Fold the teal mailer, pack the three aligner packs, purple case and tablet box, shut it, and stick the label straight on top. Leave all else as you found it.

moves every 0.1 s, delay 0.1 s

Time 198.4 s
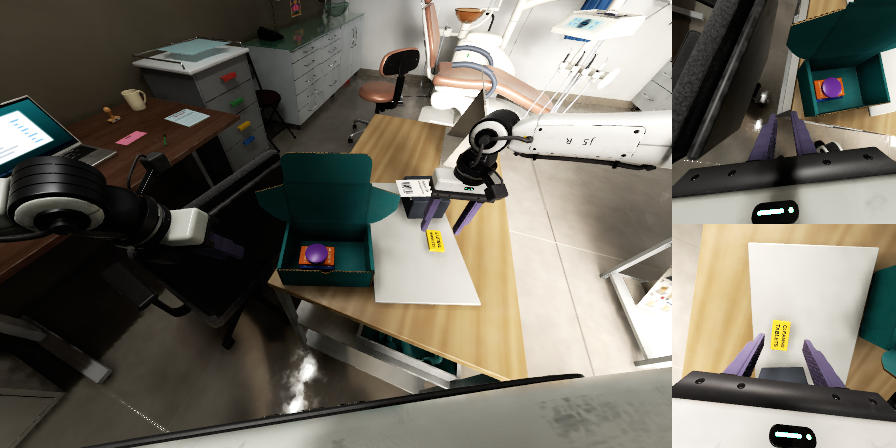C550 R569617342500600500401500514071e615526287 L446601313521592534598480494026e370531248 E493550

hold
hold
hold
R503513501500499500485
R505525502500497500500
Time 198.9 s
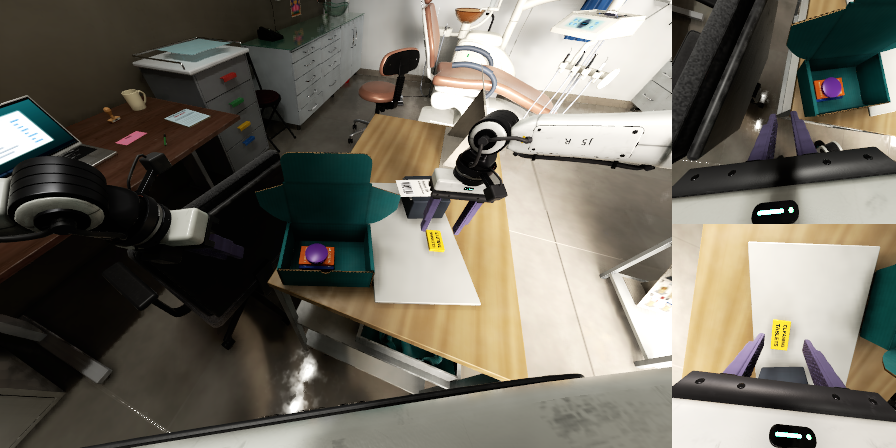C550 R569617342500600500401500514071e615526287 L446601313521592534598480494026e370531248 E493550

R505528501
R503524501
R501518500
R500512500
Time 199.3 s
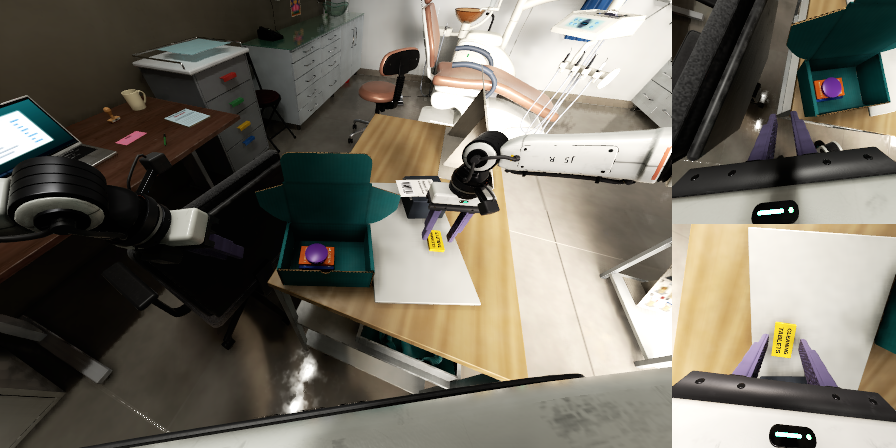C550 R570628342500600500401500511056e614530289 L446601313521592534598480494026e370531248 E493550

R500506500
R500502500500499500500
hold
hold
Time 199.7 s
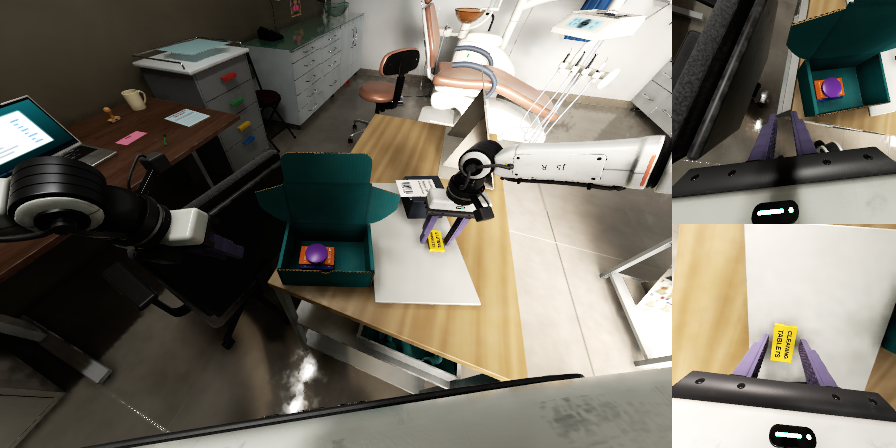C550 R570631342500600500401500511056e613532289 L446601313521592534598480494026e370531248 E493550

hold
R500500500500500500475
hold
hold
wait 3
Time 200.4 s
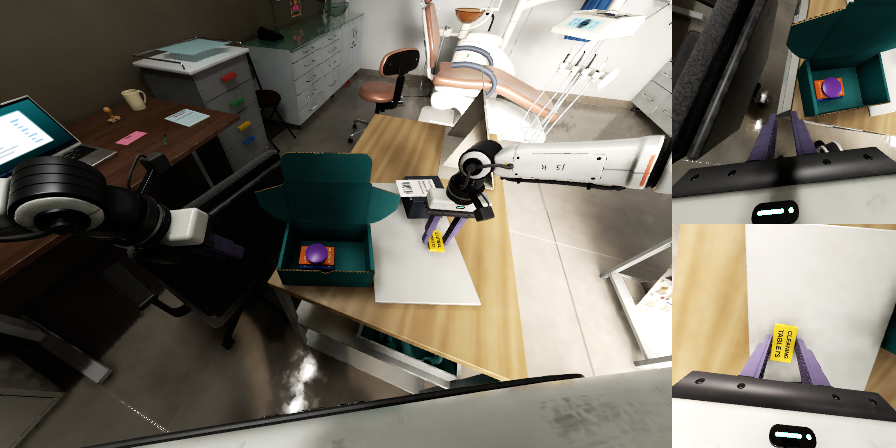C550 R570631343500600500401500510039e613532289 L446601313521592534598480494026e370531248 E493550

hold
R500500500500500500492
R499491496500495500500
R497476490501486500500
R495467483501476500500
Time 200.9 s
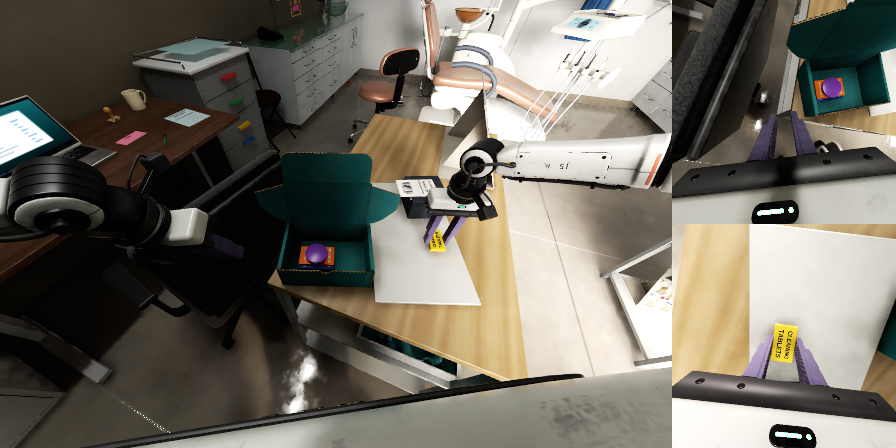C550 R570630342500600500400500507039e614531289 L446601313521592533598480494026e370531247 E493550

R494469476500467499500e512487486
R492473474500463499500e510487487
R488476474500462499500
R483480476500462499500
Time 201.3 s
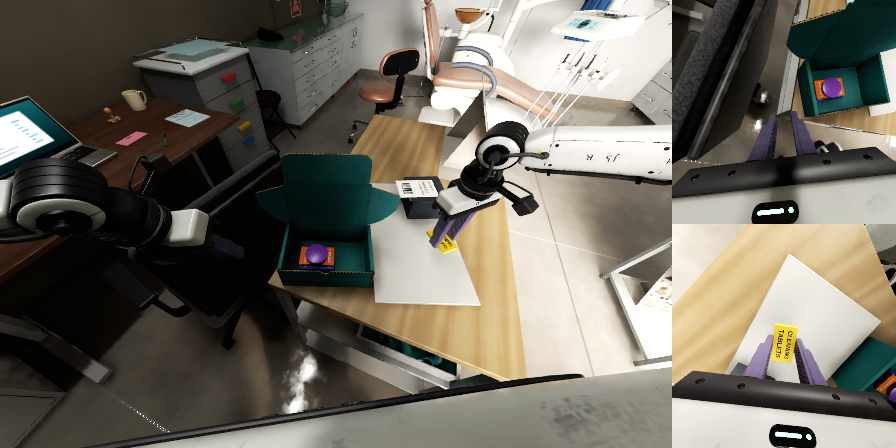C550 R568617333501600502407502462039e619526282 L446602313521592534598479494026e370532248 E493550

R478483479500462499500
R472487481499462499500
R465490484500462499500e484491515
R455493488500464499500e476490523
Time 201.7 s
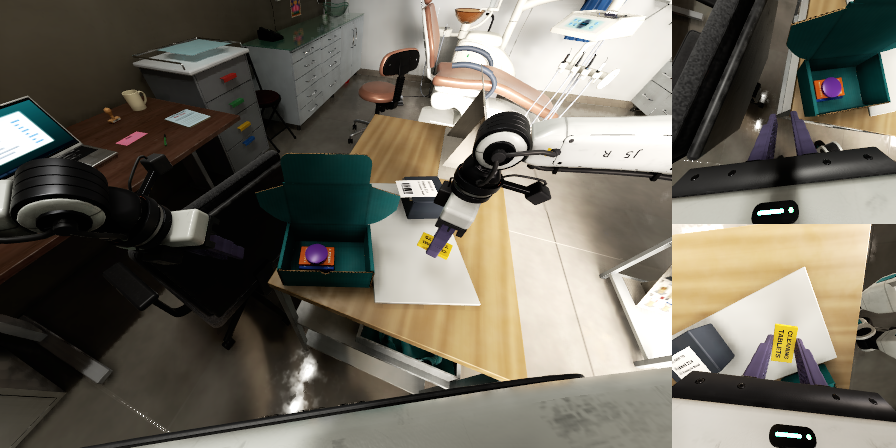C550 R556608322501600503450503414039e619524282 L446602313521592534598480494026e370532248 E493550

R444495493500469500500e464490531
R437497498500477500500e453491535
R435498504500486500500e446494534
R437503507500492501500e446499529
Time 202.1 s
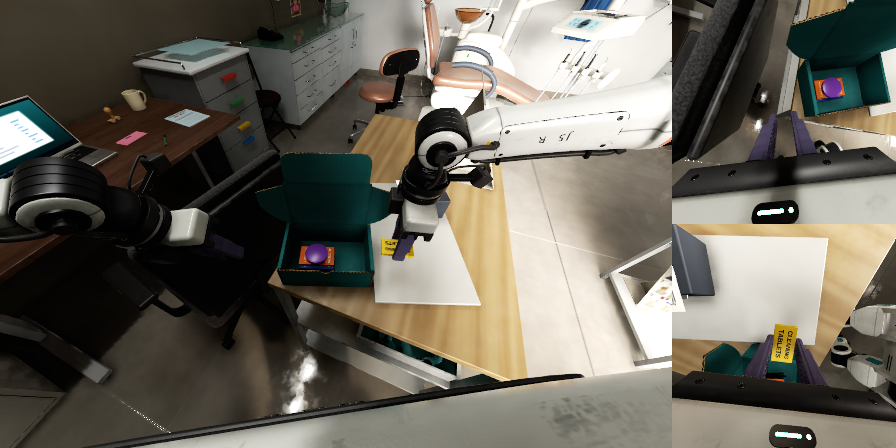C550 R532606320501600504489504401039e603519295 L446601313521592534598480494026e370531248 E493550

R442510508500495501500
R457522507501497501500
R478535505
R494539503501500501500
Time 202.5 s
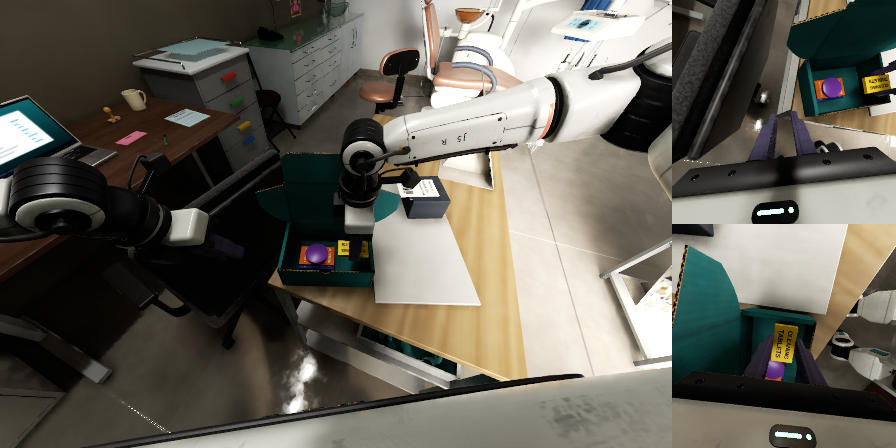C550 R510613322501600504497504400039e581521306 L447601313521592534598480494026e371531248 E493550

R500533502
R501527501
R501524500
R501519500
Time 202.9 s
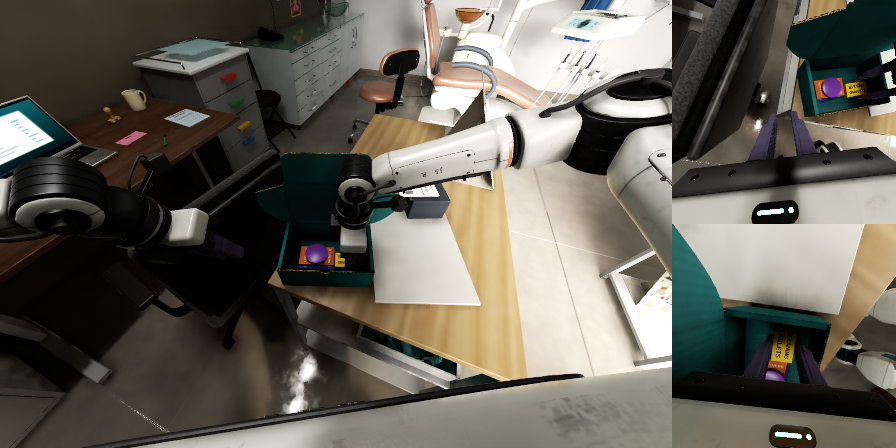C550 R509627323500600504497504400039e577529308 L446601313521592534598480494026e371531248 E493550

R501512501
R500507500
hold
hold
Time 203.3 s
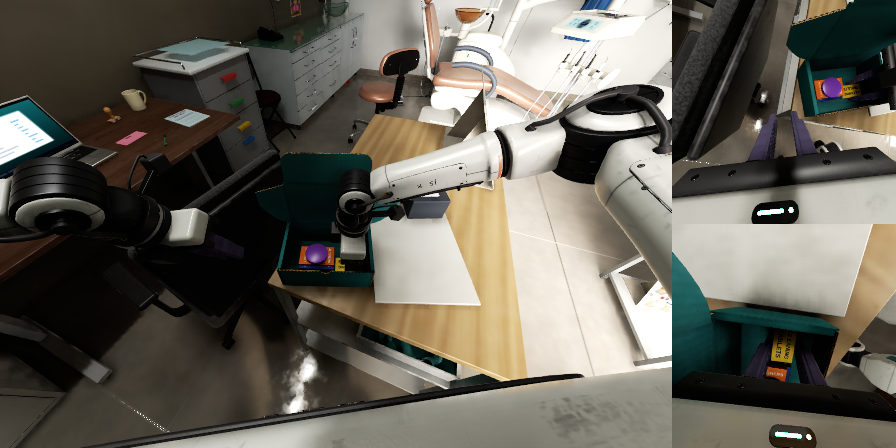C550 R509632323500600504497504400039e576533308 L446601313521592534598480494026e370531248 E493550

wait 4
R497500501
R494500501
R493500501
R495500501
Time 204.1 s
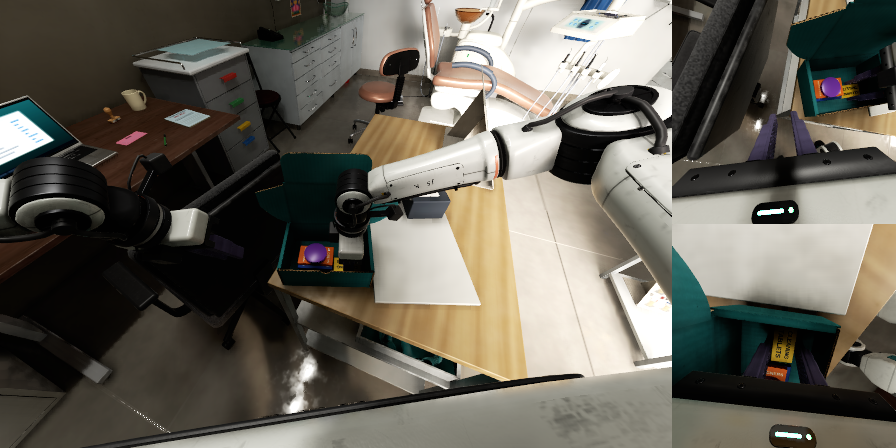C550 R508632323500600504497504400039e575533308 L446601313521592534598480494026e370531248 E493550

hold
hold
hold
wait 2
R499500500500500500514 L506500503499500499474
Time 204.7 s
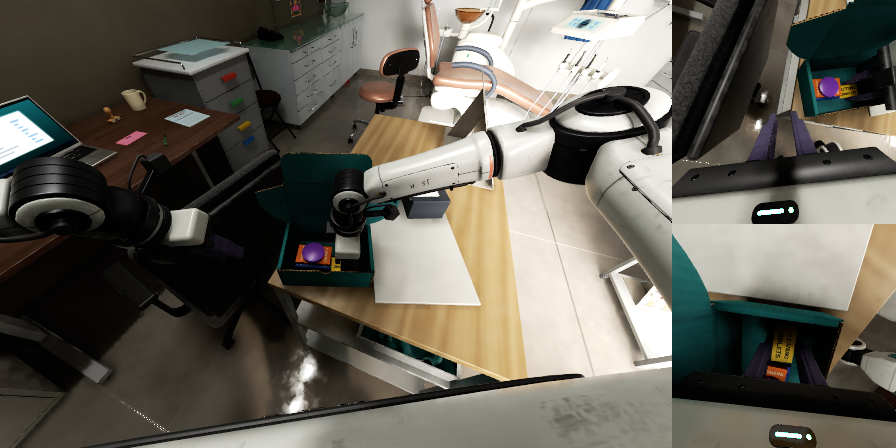C550 R507632323500600504497504400039e574533308 L446601313521592534598480494026e370531248 E493550

R499496500500500500513 L513500506498501498500
R500475498e505482498 L515501508498501497500
R502451497500499500500 L515501507498501497500
R508442496501492501500 L514500506498501497500
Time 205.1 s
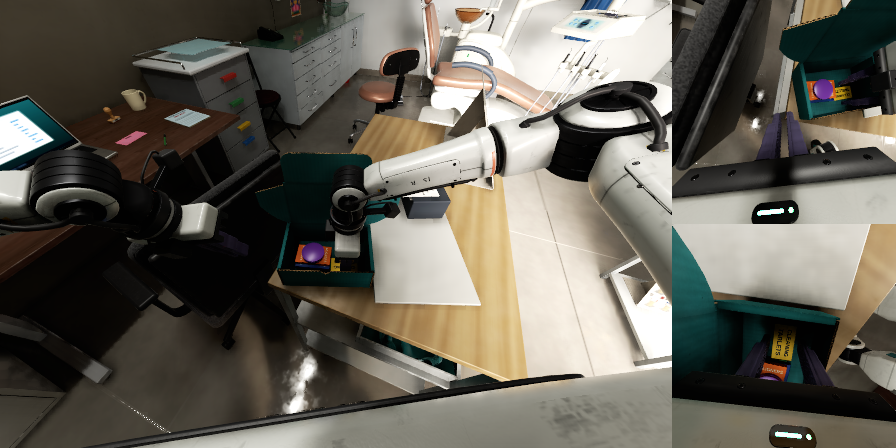C550 R506630323500600504497504400051e574530308 L450601314523592532597477493011e372532252 E493550

R517449495502484502500 L515500507498501497500
R529466496503473503500 L516500508498501497500
R538481496504463504500 L515500507498500497500
R542490497505459504500e556502472 L514501507498500497500
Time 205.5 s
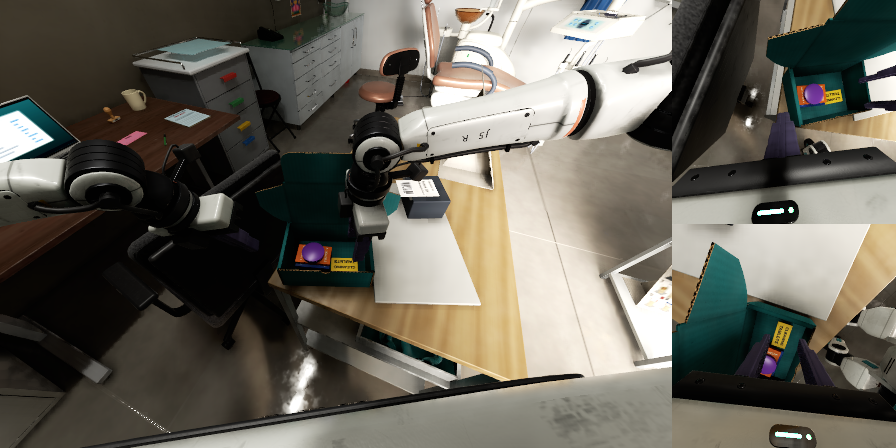C550 R511607322496600507514508401052e588519303 L457602318528592528596473493000e376532258 E493550

R541492498506459504500e554505467 L515501507498501497500
R540493500507460504500e550508463 L515501507498501496500
R539494503508460503500 L514502507498501497500
R538495505509459503500 L511505506499501498500
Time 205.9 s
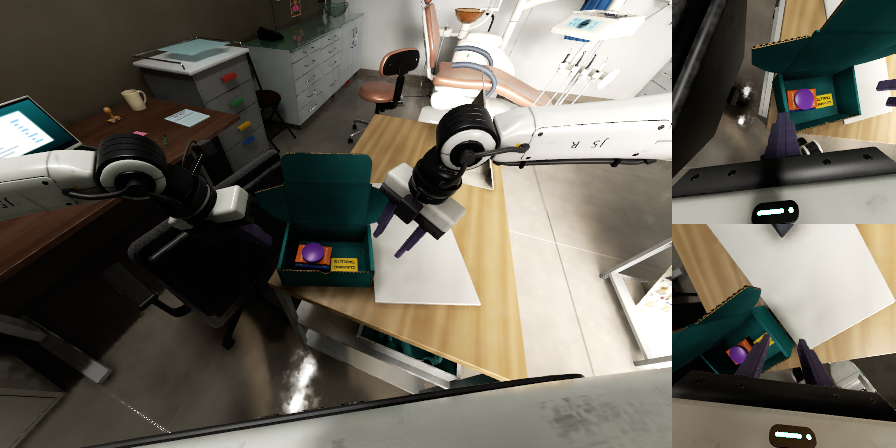C550 R532602321483598511572520433052e613522288 L464602321533591524594467493000e379533263 E493550

R536496506509460503500 L508510504499500498500
R531496505508466502500 L504513502e502504503
R524497504506474501500 L501514501e501504502
R513499502503486501500 L500509500e500503501
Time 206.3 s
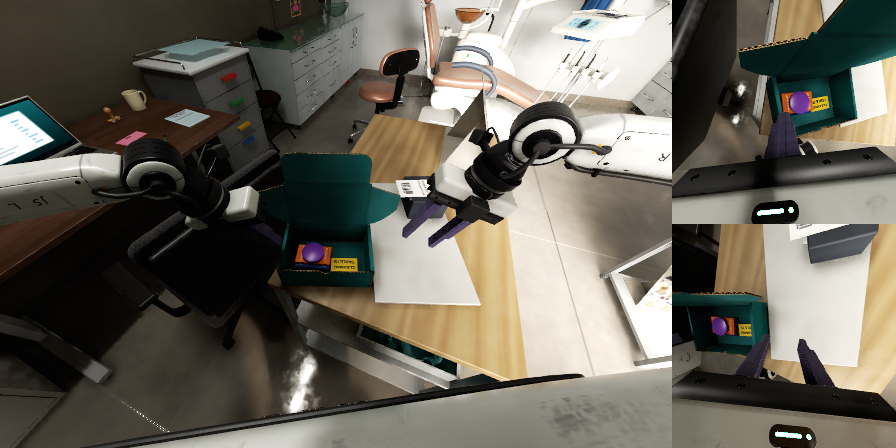C550 R545600323472595511593529480052e627528272 L467605323536591522593465493000e381535266 E493550

R504500501501495500500
L500500500
hold
hold
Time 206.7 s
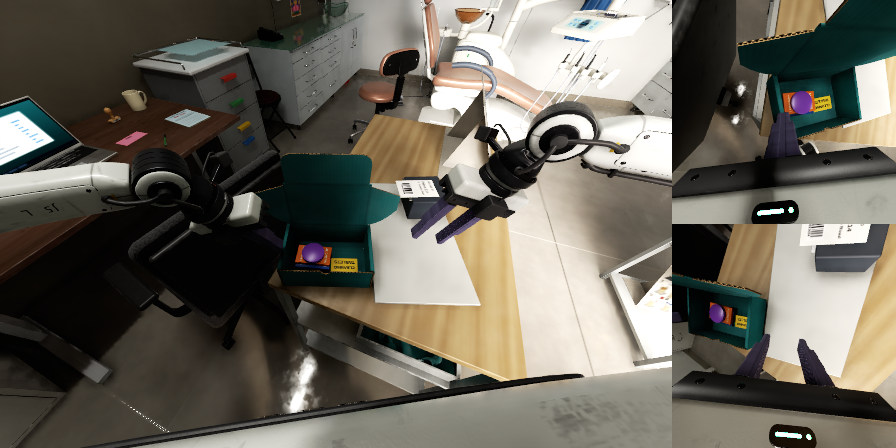C550 R550600324469595509595531499052e629529270 L468609323536591523593465493000e382536266 E493550

hold
R502499515497500502460 L499506501
R504497530495500504460 L498511501500501500500
R505497536495499505460 L498514501
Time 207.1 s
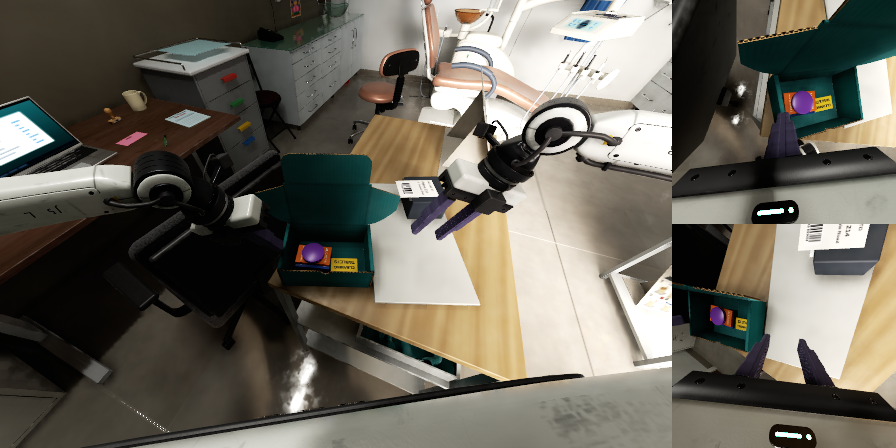C550 R551600326468595508595532498052e628529271 L467610323536591523593465493000e382536267 E493550

R503497538495499505460 L498513501
R493496547497500505500 L497511500
R478496553500500506500e468498536 L496512500
R456498532 L496513500
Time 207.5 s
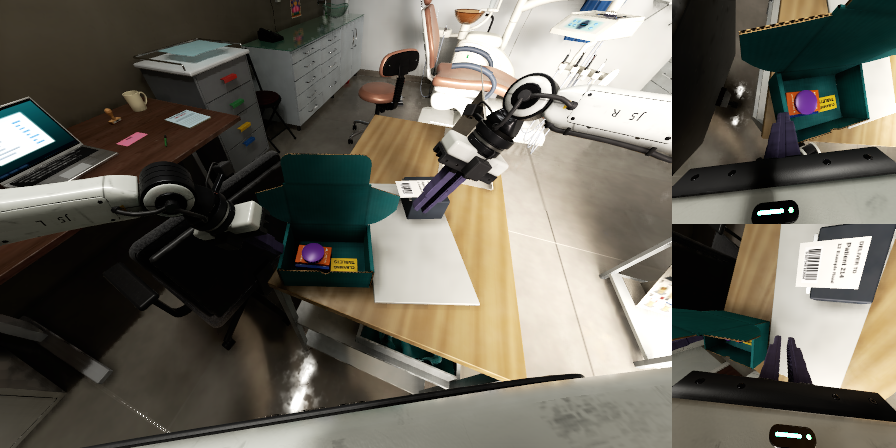C550 R549598347460591500591540497012e620529283 L467614324537590523593464492000e381538266 E493550

R444499505
R462500490
R489501486
R503501483503501499500
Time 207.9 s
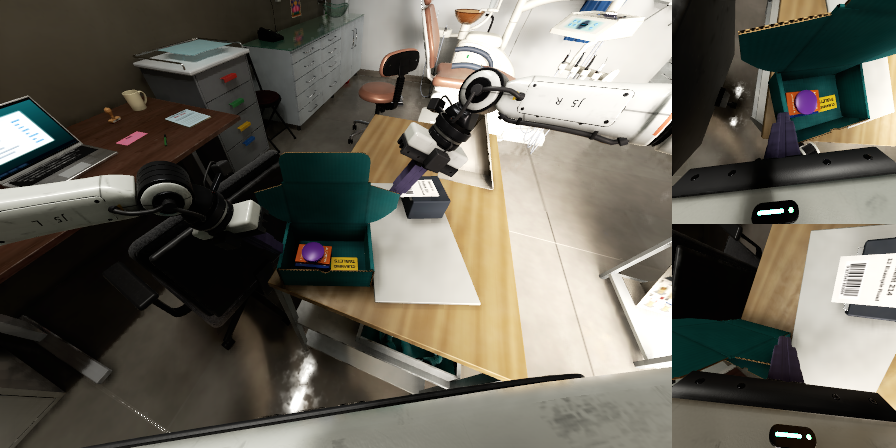C550 R532597349458591501591542497000e610527293 L467613324538590523592463492000e381539266 E493550

R502500479505502498500
R496500476508502496500
R491501475510502495500e510490488
R484501476510502496500e504489494
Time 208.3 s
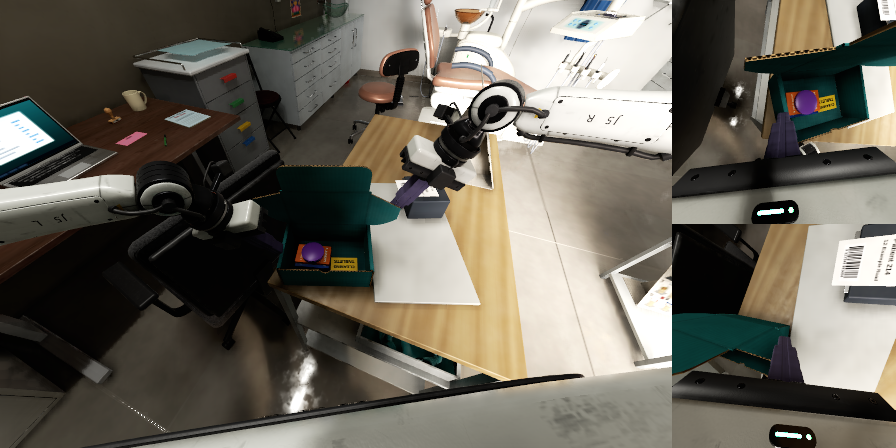C550 R532597339463592512593538499000e616526287 L466613324538590523593463492000e381539266 E493550

R480501479510502496500
R476499485511502496500
R473498490512502496500
R471497496513503495500
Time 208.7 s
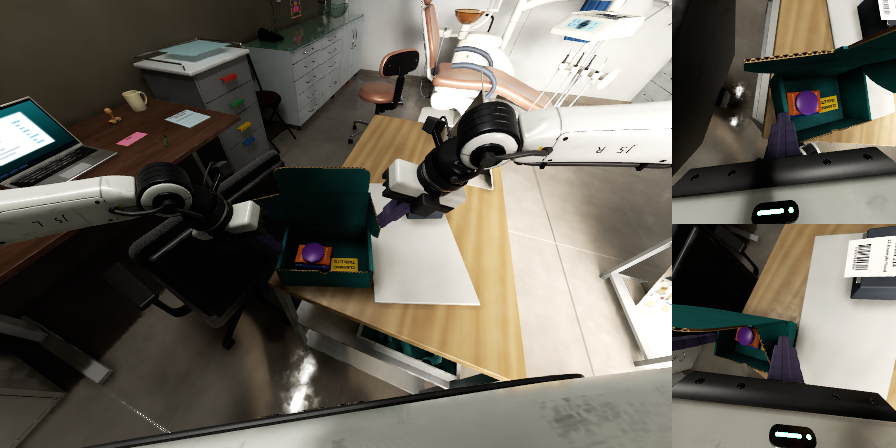C550 R525597332468591527595533501000e615522287 L466613324538590523593463492000e381539266 E493550

R471497501513503495500
R472497507512502496500
R475497513512502497500
R479497518513502497500e467496517
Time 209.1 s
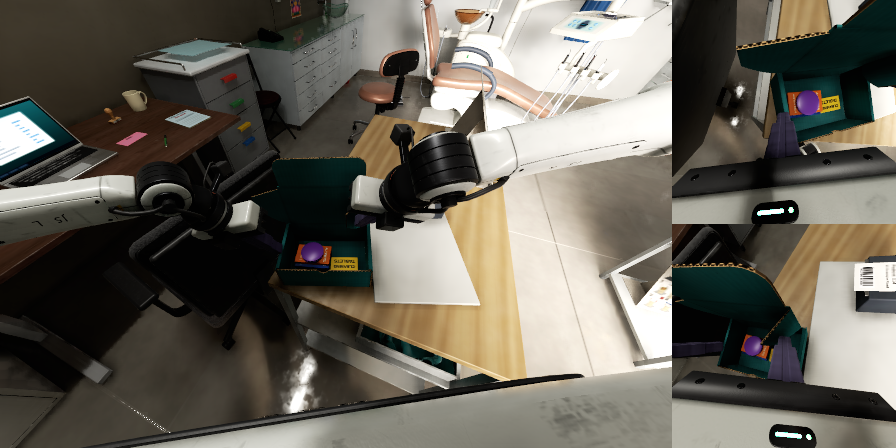C550 R512595332477585548597524503000e601518296 L466613324537590523593464492000e381539266 E493550

R482498520513502497500e469497514
R487498521511502498500
R492499521509502498500
R496501520506501498500
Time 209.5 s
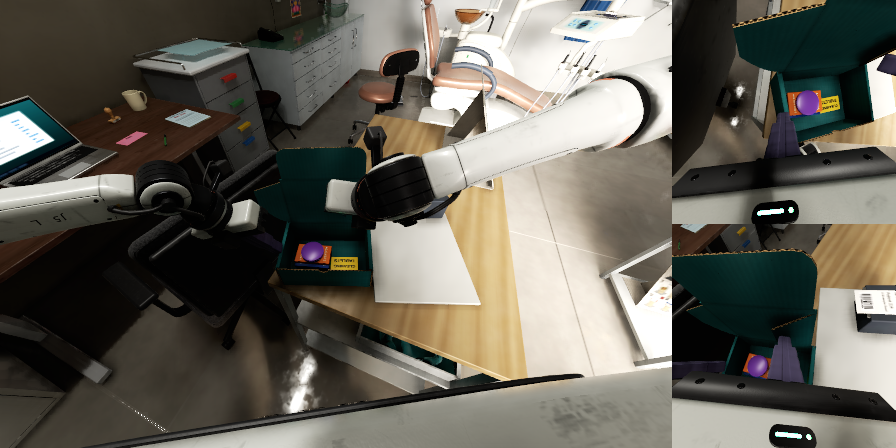C550 R505593339482576563598520504000e588516303 L466613324537590523593463492000e381538266 E493550

R498501517
R499501511
R500500504499500501500
R503500488496499501500
